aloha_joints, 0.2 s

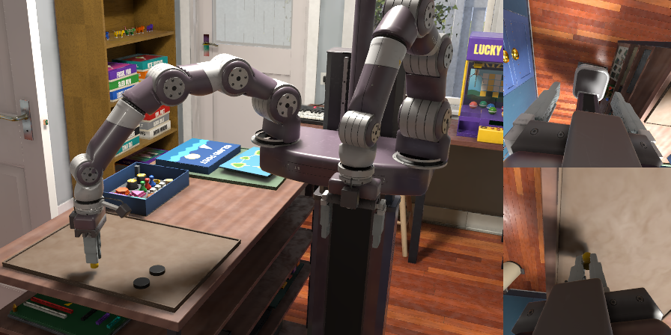R joints 39 60 21 58 0 41 30, 455 -507 52, 0 0 -100, -93 -36 0, 13. L joints -14 12 29 103 0 35 14, 401 104 213, 0 0 -100, 0 -100 0, 94. Torso joints 796. Base. Camera 1451 322 738, -87 -36 -34, -39 92 2
[-0.241, 0.218, 0.512, 1.805, 0.000, 0.609, 0.241, 1.00, 0.678, 1.045, 0.373, 1.007, -0.001, 0.709, 0.522, 0.14, 0.796, 0.000, 0.000, 0.000]

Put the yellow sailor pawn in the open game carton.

[-0.241, 0.216, 0.512, 1.806, 0.000, 0.607, 0.241, 1.00, 0.702, 0.914, 0.383, 1.096, 0.000, 0.749, 0.528, 0.00, 0.796, 0.000, 0.000, 0.000]
